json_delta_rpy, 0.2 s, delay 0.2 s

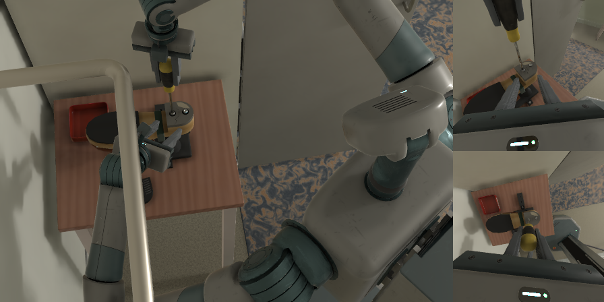R 614 41 346, 1 0 -100, -82 -58 -1, 31. L 570 95 218, 33 -73 -60, -91 -42 0, 50. Base. Camera -95 530 1586, 34 -33 -88, -68 -73 1

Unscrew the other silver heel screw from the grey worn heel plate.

{"right": {"rotation": {"roll": -0.1, "pitch": -0.2, "yaw": 23.4}, "grip": 0.00}}
